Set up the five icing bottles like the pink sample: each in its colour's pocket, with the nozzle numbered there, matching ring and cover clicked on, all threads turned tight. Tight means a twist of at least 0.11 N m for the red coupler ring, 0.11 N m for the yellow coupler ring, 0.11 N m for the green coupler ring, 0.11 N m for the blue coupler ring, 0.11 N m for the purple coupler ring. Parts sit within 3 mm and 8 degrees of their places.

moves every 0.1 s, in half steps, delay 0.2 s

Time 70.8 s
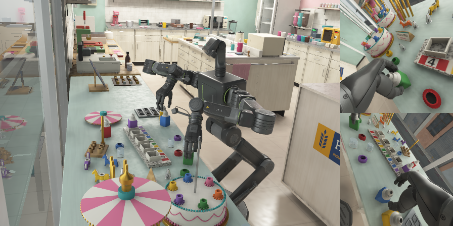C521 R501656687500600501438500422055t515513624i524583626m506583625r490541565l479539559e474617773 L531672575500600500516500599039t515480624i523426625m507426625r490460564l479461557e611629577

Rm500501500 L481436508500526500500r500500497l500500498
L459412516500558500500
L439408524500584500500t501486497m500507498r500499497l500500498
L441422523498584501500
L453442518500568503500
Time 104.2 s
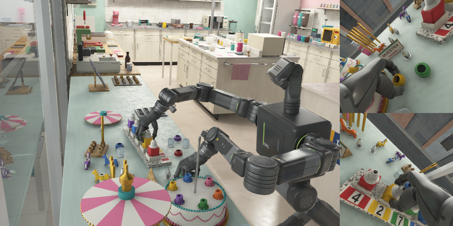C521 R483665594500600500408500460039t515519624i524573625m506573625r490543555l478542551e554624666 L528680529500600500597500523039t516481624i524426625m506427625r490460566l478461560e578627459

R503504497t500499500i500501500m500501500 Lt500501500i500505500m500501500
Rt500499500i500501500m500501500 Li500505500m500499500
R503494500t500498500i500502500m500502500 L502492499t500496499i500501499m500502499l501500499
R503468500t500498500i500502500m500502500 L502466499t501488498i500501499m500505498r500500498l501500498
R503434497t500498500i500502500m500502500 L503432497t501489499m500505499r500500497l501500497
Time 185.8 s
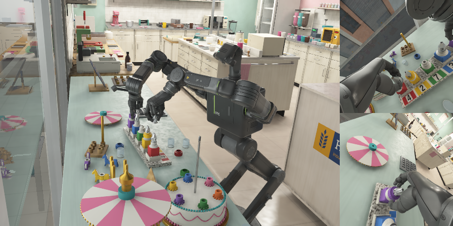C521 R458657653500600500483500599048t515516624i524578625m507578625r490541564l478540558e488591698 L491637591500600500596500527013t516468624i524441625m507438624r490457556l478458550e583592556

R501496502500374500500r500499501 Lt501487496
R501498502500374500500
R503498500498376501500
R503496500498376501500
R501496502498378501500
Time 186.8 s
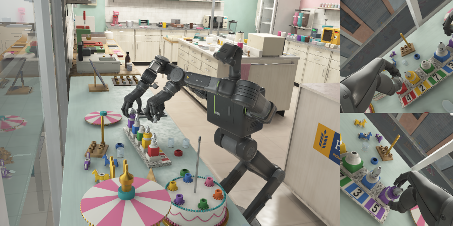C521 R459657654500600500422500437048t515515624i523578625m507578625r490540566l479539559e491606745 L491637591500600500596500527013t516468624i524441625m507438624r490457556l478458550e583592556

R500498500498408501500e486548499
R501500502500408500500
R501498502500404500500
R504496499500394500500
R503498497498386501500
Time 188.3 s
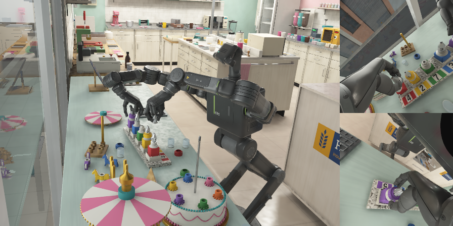C521 R458657653501600499599499512048t515516624i523578625m507579625r490540566l479539559e478614709 L491637591500600500596500527013t515468624i523441625m506438625r490457556l478458550e583592556

R503496500501432502500t500504500i500495500m500495500r500500501e528444446
R503498500501454502500t500504500i500495500m500495500
R501498502500478500500i500495500
R501500502500492500500t500504500i500495500m500495500
Rt500499500i500495500m500496500r500500499
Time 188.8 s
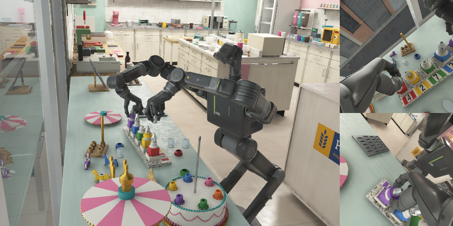C521 R458657653500600500580500560036t515521624i523572625m507573625r490540567l479539559e484598696 L491637591500600500596500527013t515468624i523441625m506438625r490457556l478458550e583592556

Ri501500500m500499500
Rt501508498i500497499m500498499
R503500500500504500500t501517497i499494499m500496499r500500497l500500498
R503500500500542500500t501520496i499491498m499493498e489522522
R503500500500588500500m499492498r500500497l501500497e477544550
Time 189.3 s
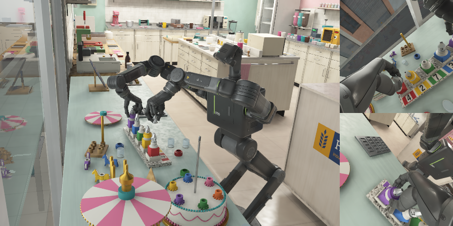C521 R458657653500600500578500562033t515522624i524570625m507570625r490540566l479539559e484598695 L491637591500600500596500527013t515468624i523441625m506438625r490457556l478458550e583592556

R501500502500620500500t502518496i499489497m499491497r500500497e474552578
R501500504500628500500m500491497r500500497l501500498
R503500503500628500500r500500497l500500498e498528613
R501498502499628498500e504534621
R501498502499630498500r500500497l500500498
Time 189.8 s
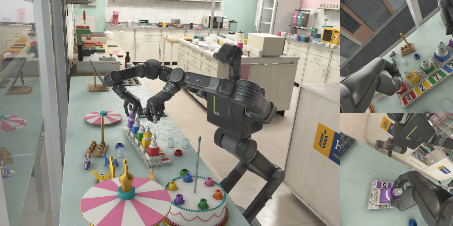C521 R458657654499600500599501487031t514523624i524569625m506569625r491540561l479540555e481606709 L491637591500600500596500527013t515468624i523441625m506438625r490457556l478458550e583592556

R500498503499630498500
R501498502500626500500e539498608
R501498502498618501500t504519495r499501499l500501499
R503498500498610501500e540486571
R503498500498600501500
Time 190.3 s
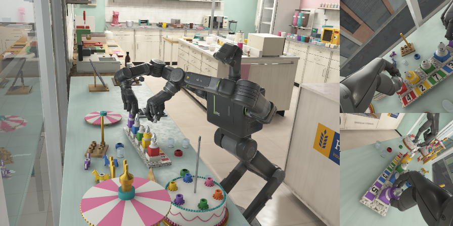C521 R458657654500600501536501407031t514523624i524569625m506569625r491540558l479540553e486610737 L491637591500600500596500527013t515468624i523441625m506438625r490457556l478458550e583592556

R503498500500594500500r500501499l500501499
R503498500500588500500
R504500499500586500500e505492503
R504500499500584500500r500502499e492508494
R503500500500592500500e479518478
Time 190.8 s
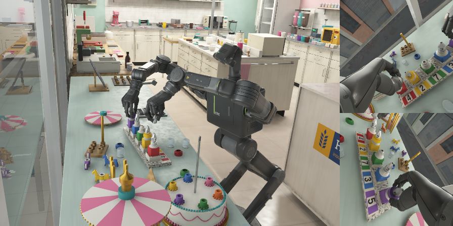C521 R458657654500600500456500410031t516523624i524570625m506569625r490541557l478541551e494605749 L491637591500600500596500527013t515468624i523441625m506438625r490457556l478458550e583592556

R503500500500600500500e470516457
R502500499500610500500
R502500499500620500500
R504500499502626499500
R504500499502628499500e482448377
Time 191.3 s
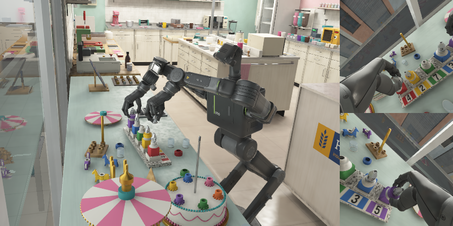C521 R458657654500600499404500471031t516523624i524570625m506569625r490543556l478541551e489607742 L491637591500600500596500527013t515468624i523441625m506438625r490457556l478458550e583592556

R503500500502628499500
R503500500503628500500e494470383
R503500500503628497500e502474389
R503500500503628497500t501519496i498489498m500493498e511470397
R503500500502618499500e511482419
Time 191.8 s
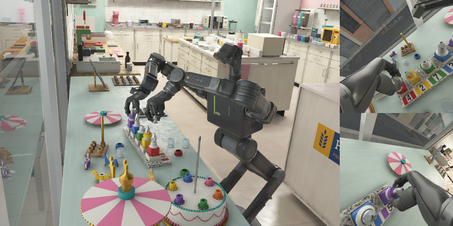C521 R458658653500600499430500571031t516523624i524570625m506569625r490543556l478541551e485597715 L491637591500600500596500527013t515468624i523441625m506438625r490457556l478458550e583592556

R504500502500606500500e508494437
R504500502500588500500t507519495m499491497e507498452
R506500501500572497500e508496462
R504498499499552498500t513520495e509492470
R504498499499528498500
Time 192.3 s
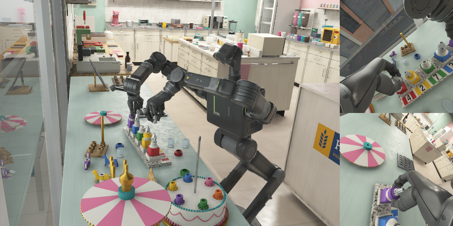C521 R458658653500600500511500599030t508523624i525568625m507570625r490543556l478541551e487593697 L491637591500600500596500527013t515468624i523441625m506438625r490457556l478458550e583592556

R506498501t515519495
Rt516519495i496491497
hold
Rt513515497i498493498m500493498 Lt502486495i499508497m500508497
Rt504505500i499498500m500497500 Lt502484495i498509497
R506496501t499500500i500501500m500501500 Lm500509497
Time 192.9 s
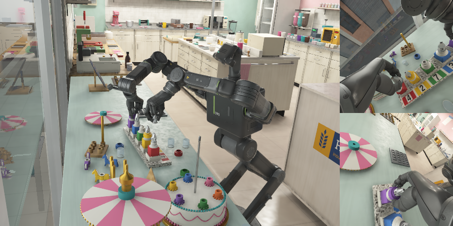C521 R458658654500600501527499596030t508524623i525567625m507570625r490543556l478541551e488592693 L491637591500600500596500527013t515468624i523441625m506438625r490457556l478458550e583592556

R504496499t500499500i500501500m500501500
R503494497498496501500t500499500i500501500m500502500
R502476499498468501500t501498500i500502500m500503500 Lt502483495
R503456500500436500500t502495500i500507500m500506500r500499501l500499501
R503438500500408500500t504492501i499512500m500508500r500497503l500499504e522456533
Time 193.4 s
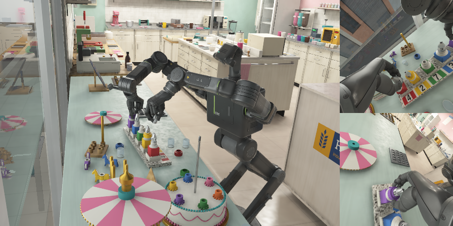C521 R458657653500600500526500597035t507521624i526570626m507572625r490543556l478541551e488592694 L491637591500600500596500527013t515468624i523441625m506438625r490457556l478458550e583592556

R497436497500394500500t505499501i498503500m500501500r500498506l500499503e525454546
R485454489498390501500t505497500i498504500m500503500r500499504l501499506e516470551
R469478479500388500500i499501500r500500503e505490553
R459498472500386500500t502497500r500500502l501499504e493508555
R455506467501384502500i500501500m499502500r500500502e479534566
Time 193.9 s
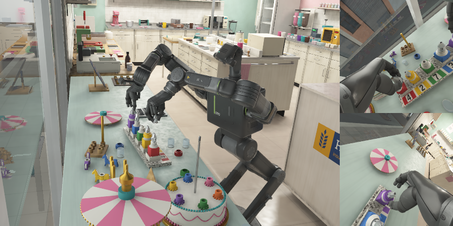C521 R456645652500600500447500585048t513515624i524579626m507578625r490540561l479540557e493583703 L491637591500600500596500527013t515468624i523441625m506438625r490457556l478458550e583592556

R456512469498386501500r500500502
R456516469498386501500r500500502 L499498506
R455516470498386501500r500500502 L483500530
R456516469498386501500e482556556 L462508557
R456516472497396500500e485552541 L446522579
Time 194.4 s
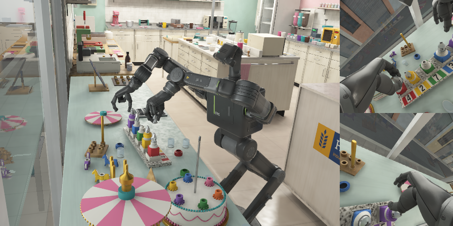C521 R445648644500600501400500503052t515513625i524580626m506581625r490540565l479539559e489590719 L490637592500600500596500527013t515468624i523441625m506438625r490457556l478458550e582592556

R460516473497404500500e482550520 L439534586498500501500
R462516476497408500500e480552504 L447540577
R466514474497410500500e476556486 L462538557
R467514473497416500500e469574469 L476532538
R472522476497428500500e471578462 L490520519e483512514
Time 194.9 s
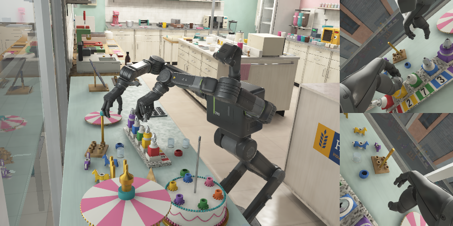C521 R434652638500600501433501426052t515513625i524580626m506581625r490540566l479539559e484603727 L477644610500600500596500527013t515468624i523441625m506438625r490457556l478458550e567593569

R480532485498444501500 L497506505e491506508
R491522492498468501500 Le498498504
hold
hold
hold
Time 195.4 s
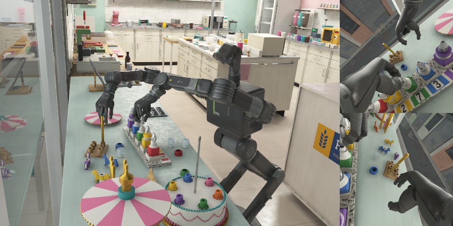C521 R429658633500600500474500403052t515513625i524580626m506581625r490540566l479539559e479617719 L474648614500600500596500528013t515468624i523441625m506438625r490457556l478458550e563595573

hold
L503508500t502484495i499508497m500508496
L501516502t502485495
L503520503t501486495i499507497
L503518500m500507497
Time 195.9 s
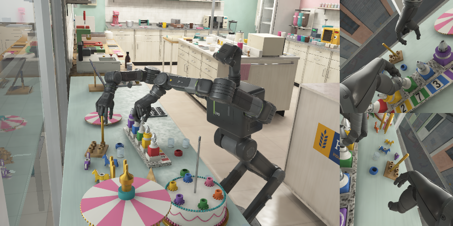C521 R429657633500600500474500403052t515513625i524580626m506581625r490540566l479539559e479617719 L474649614500600500596500527013t515468624i523441625m506438625r490457556l478458550e563595573

L504516499t501486496i499506498
L503512497t501490497i499505499m500505498
L503508500t500497499i500502499m500502499
L503504500t500501500i500499500m500499500
Lt500501500
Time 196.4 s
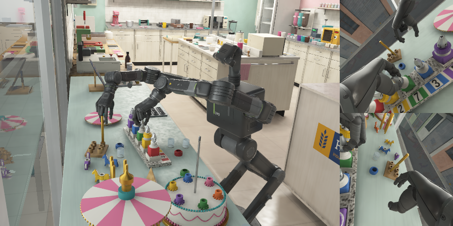C521 R429657633500600500474500403052t515513625i524580626m506581625r490540566l479539559e479617719 L474653614500600500596500527014t515468624i524441625m506438625r490457556l478458550e562598573

L503496500t500501500i500498500m500498500
L502470499t500502500i500497500m500498500
R505494496500496500500 L506442495m500498500
R519474479500482500500 L522424479500498500500t500507500i500491500m500492500r500501502l500501501
R537454454500464500500 L541428458500494500500t500502500i500496500m500497500r500502506l501502505e542464476
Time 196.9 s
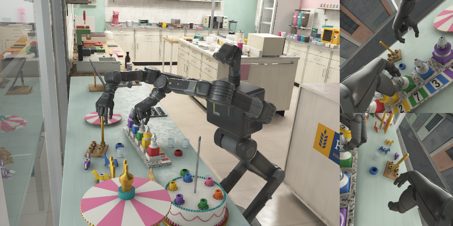C521 R429658633500600500474500403052t515513625i524580626m506581625r490540566l479539559e479617719 L474651614500600500596500527019t515471624i524438625m506436625r490457556l478458550e562597573

R555434426501444502500 L565452431500490500500t500506500i500492500m500493500r500501505l500502504e563470451
R567430408500430500500 L583478409500488500500t501502500i500496500m500498500r500501503l500500504e579482432
R573472403500426500500 L594498397502486499500t501507500i500492500m500494500r500502504l500501504e587498423
R567532414500432500500 L592498398502486499500t500503500i500497500m500499500l501501504e592502429
R545590442500452500500 L590504402500486500500t500505500i500495500m500496500e594508435
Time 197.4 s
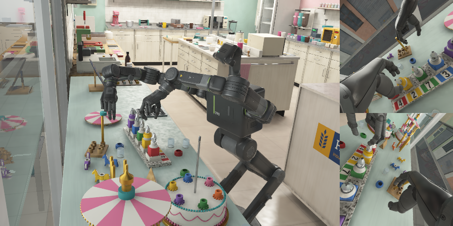C521 R439645618500600500515500401052t515513625i524580626m506581625r490540566l479539559e479614704 L488639599499600500594501534034t515477624i524429625m506428625r490459561l478460556e574591564

R524620470498472501500 L592510404499486498500i500498500r500500502e598514440
R511610488498488501500 L590520408499486498500i500498500l500500501e596524444
R507584496 L587532408499486498500r500499501e597534448
R506542498 L587540408500488500500t500501500e598540455
R503518500500500500500 L587546405502488499500i500499500m500499500
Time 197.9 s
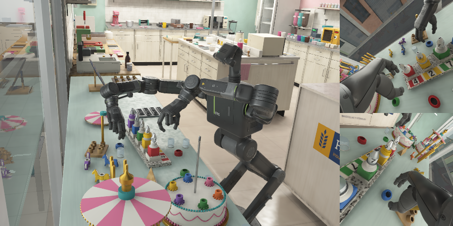C521 R447668607500600500545500410052t515513625i524580626m506581625r490540566l479539559e479624689 L510642575500600500589500545044t515483624i524424625m506423625r490461565l479461559e599593547

L586544406500486500500
L587548408499486498500
L586546409499486498500e599550485
L584544410499488498500t500501500
L581542410500488500500
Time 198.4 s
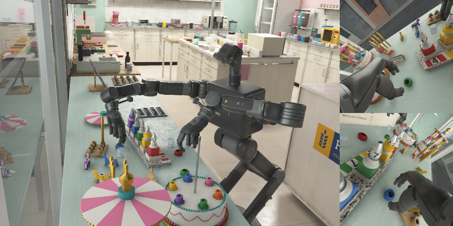C521 R448672606500600500545500411052t515513625i524580626m506581625r490540566l479539559e479627689 L531654551500600500584500555046t515483624i524423625m506423625r490460566l478461560e624605538

L579544417500488500500
L558542439500490500500
L536538462
L516524484499498498500
hold
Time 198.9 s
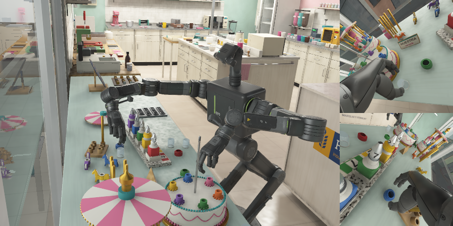C521 R448671606500600500545500411052t515513625i524580626m506581625r490540566l479539559e479627689 L549665532499600501578500563047t515484624i524423625m506422625r490460566l478461560e646618538

hold
hold
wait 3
R498498504 L498496504
hold
L498496504
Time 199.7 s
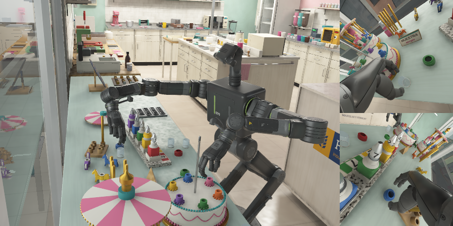C521 R448672606500600500545500411052t515513625i524580626m506581625r490540566l479539559e479627689 L550668530500600500578500563047t515484624i524423625m506422625r490460566l478461560e648620538

hold
hold
hold
R503512503t500502500i500499500m500499500 L501512502t500498500
R504526502t501507499i500496499m500497499r500500499l500500499 L501528502t500494500i500502500m500502500r500500499l500500499
R504536502t500504500i500496500m500495500r500500501l500500501 L503540503t500495500i500504500m500504500r500500501l501500500
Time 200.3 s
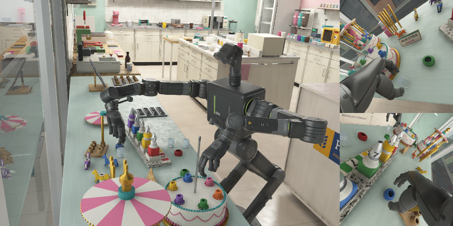C521 R447672607500600500545500411052t515513625i524580626m506581625r490540566l479539559e479627689 L549668530500600500578500563047t515484624i524423625m506422625r490460566l478461560e648620538

R501534502t500504500i500498500m500498500r499500500l500501500 L501538504t500496500i500504500m500504500r500500501
R500526503t500501500i500499500m500499500r500500501l500500501 L500528503t500496500i500504500m500504500
R500516503t500504500i500495500m500495500 L501518502i500504500m500504500
R501506502t500504500 Lt500496500i500504500m500504500
R501500502t500504500i500495500m500495500 Lt500496500i500504500m500504500
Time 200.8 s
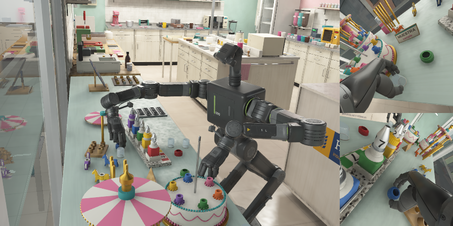C521 R448680606500600500545500411042t515519624i524576625m506577625r490540566l479539560e478631689 L549676530500600500578500563035t515477624i524428625m506428625r490460566l479461560e648622538

Rt500504500i500495500m500495500 Lt500496500i500504500m500504500
Rt500499500i500495500m500495500 Lt500501500i500504500m500499500
Rt500503500i500499500m500499500l500500499 Lt500497499i499500500m500501500
R501494504t501510498i499498499m500498499r500501498l500500498 L500494503t501491498i499502499m500503499r500500498l500499498
R502472506500496500500t501516497i499496499m500497498r500500497l501500497 L500474503t501486497i499504499m500506498r500500497l500500497e497488503
